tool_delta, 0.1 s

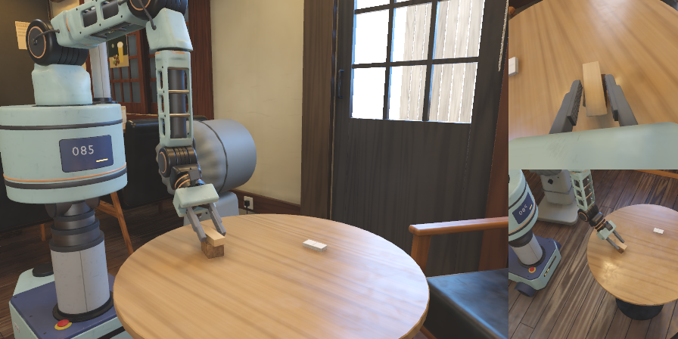R -86 297 709, 44 57 -69, -85 0 -53, 34. Camera 953, 0 21 98, 100 1 0

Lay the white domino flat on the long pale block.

R500500500500500500500
